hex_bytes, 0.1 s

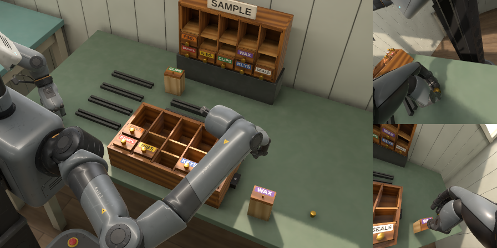R 168 905 727, -1 100 0, 88 1 48, 25, tips 17 26 124, 25 68 125, 6 67 125, -13 40 66. L -495 1142 1086, 0 100 0, -56 0 83, 7, tips 17 -34 123, 25 -60 125, 6 -57 124, -13 -40 64. Base. Camera 1164, 0 73 68, 100 0 0

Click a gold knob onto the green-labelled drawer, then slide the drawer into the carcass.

800800800800800800BE5800800800800800800800800800800800800800800800800800800FFF800800800800800800800800800800800800800800800
